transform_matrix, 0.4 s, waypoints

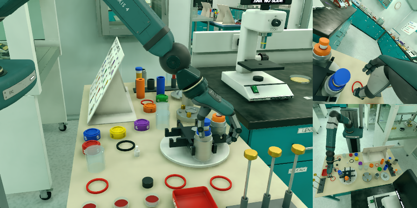R 711 -90 123, 0 6 -100, 97 -24 -1, 55, tips 15 12 125, 21 82 126, 4 82 125. Base. Camera 554 -738 485, 0 92 -39, 100 0 0
matrix: 0.243 0.970 0.004 0.711 0.968 -0.242 0.060 -0.090 0.059 -0.011 -0.998 0.123; gripper: 0.055; thumb: 0.015 0.012 0.125; index: 0.021 0.082 0.126; middle: 0.004 0.082 0.125
base: 0.000 0.000 0.000

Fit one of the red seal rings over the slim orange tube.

matrix: 0.216 0.976 0.001 0.726 0.976 -0.216 -0.002 -0.135 -0.002 0.001 -1.000 0.047; gripper: 0.063; thumb: 0.015 0.008 0.125; index: 0.021 0.086 0.126; middle: 0.004 0.086 0.125
